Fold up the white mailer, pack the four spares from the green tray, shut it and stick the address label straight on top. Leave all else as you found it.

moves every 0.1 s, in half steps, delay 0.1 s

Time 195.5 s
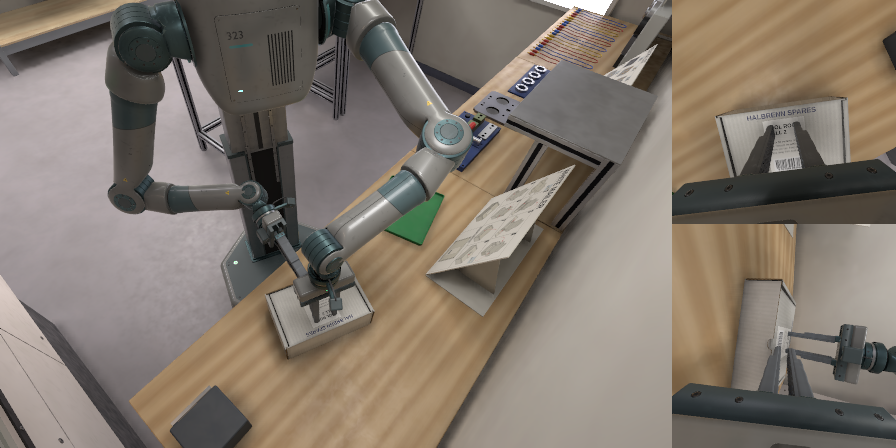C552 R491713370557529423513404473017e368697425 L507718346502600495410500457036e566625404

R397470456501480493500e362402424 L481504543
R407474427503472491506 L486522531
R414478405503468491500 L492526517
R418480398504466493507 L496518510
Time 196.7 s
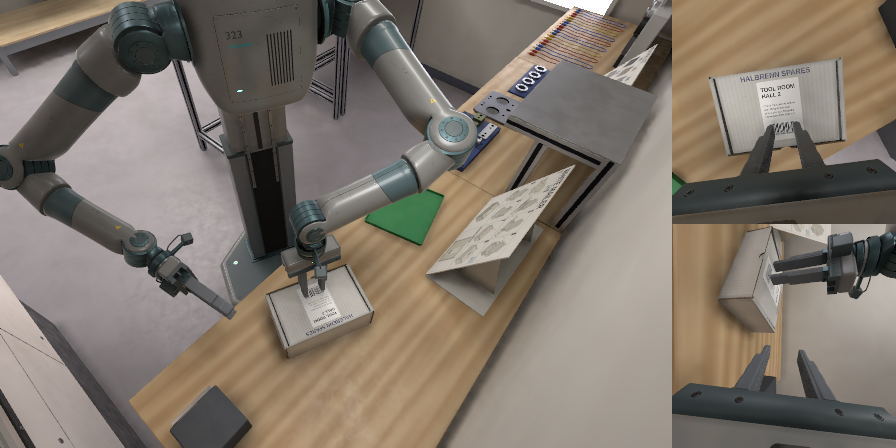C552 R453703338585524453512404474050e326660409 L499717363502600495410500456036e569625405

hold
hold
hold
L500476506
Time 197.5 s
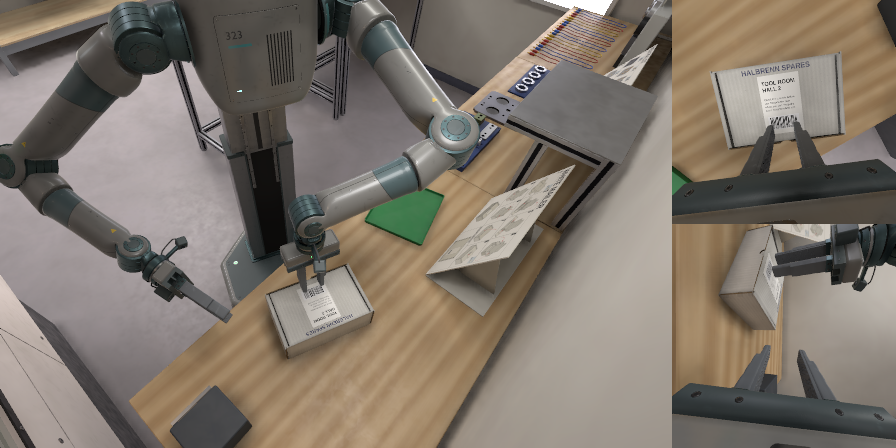C552 R452703336586524454512404473050e326661411 L499712365502600495410500456036e571623406

R501498504 L611426552500500500509
L623440557
L628446560500500500506
L628448560
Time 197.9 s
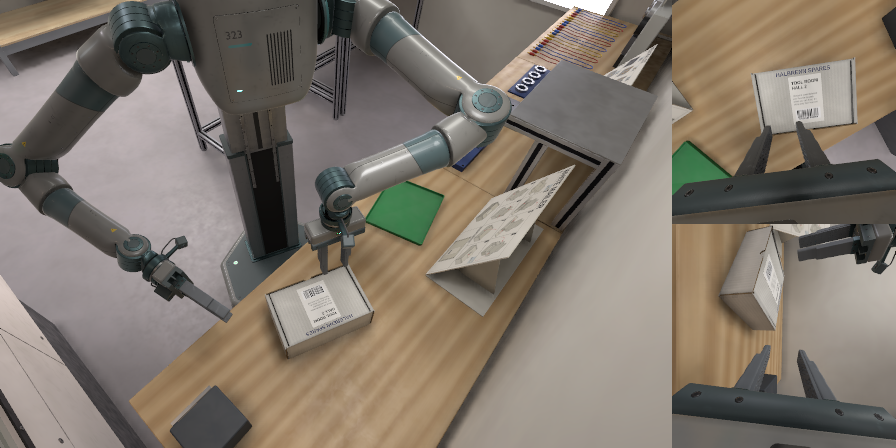C552 R452703337586524454512404473050e326661411 L514700372502600494410500456045e586613415

L627450562503500500509
L620454557
L606458552e568462594
Re500500494 L573472537e543472564
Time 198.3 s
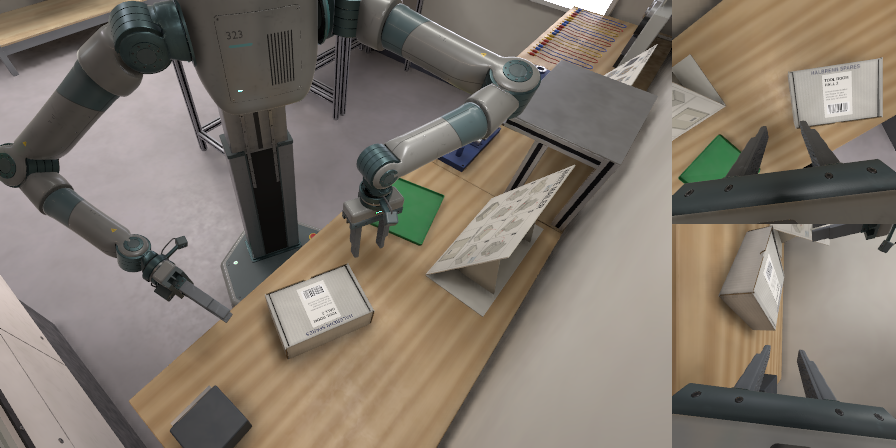C552 R452703337586524454512404473050e326661411 L535692381502600495410499457060e602607432

hold
L516494510
hold
hold
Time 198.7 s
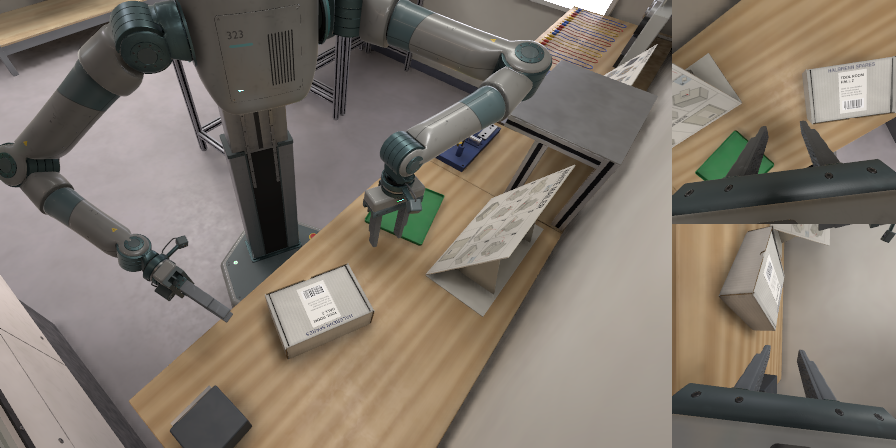C552 R452703337586524454512404473050e326661411 L544688385502600495410500457060e607603440

hold
hold
hold
hold
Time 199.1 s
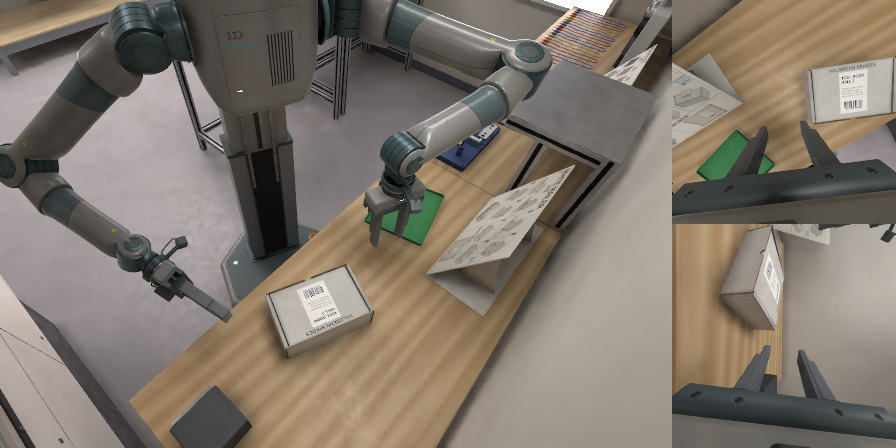C552 R452703336586524454512404473050e326661411 L544688385502600496410500457060e607603440

hold
hold
R500498503
hold
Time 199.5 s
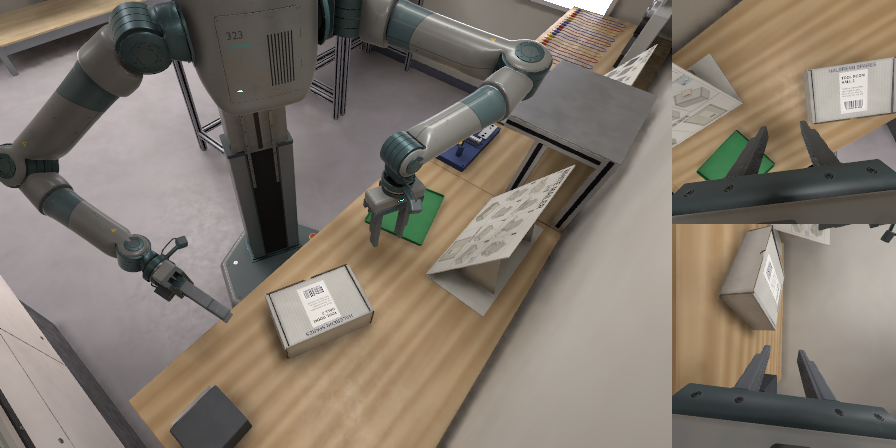C552 R452703336586524454512404473050e326661411 L544688385502600496410500457060e607603440

hold
hold
hold
hold
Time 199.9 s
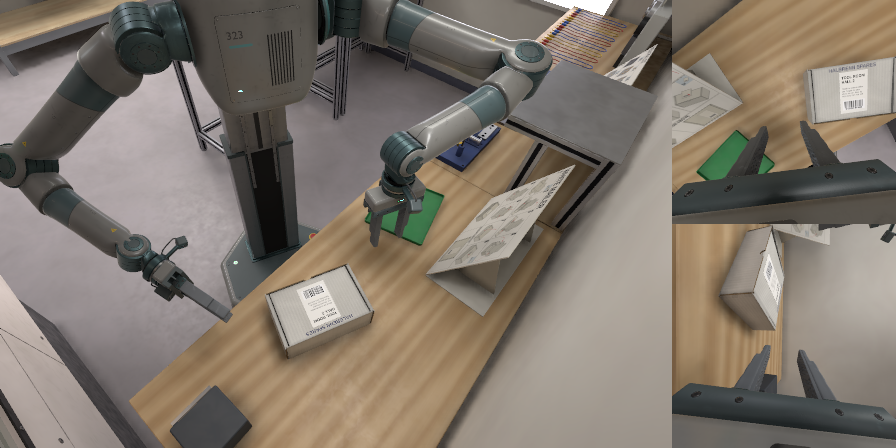C552 R452703337586524454512404473050e326661411 L544688385502600496410500457060e607603440

done
